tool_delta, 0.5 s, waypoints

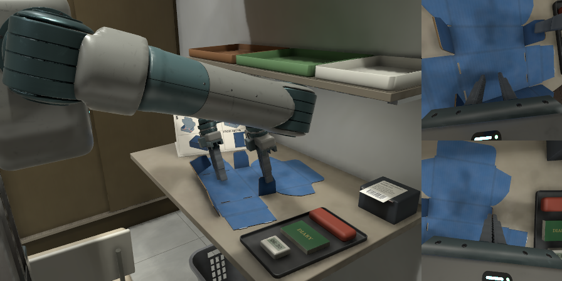R 165 517 998, 20 98 7, 30 0 -95, 2. L 14 558 1103, 23 93 -28, 27 -34 -90, 37. Base. Camera 581, -2 35 94, 100 5 0

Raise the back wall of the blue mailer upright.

R468500482500517500503 L499497508500501500501 B500500500
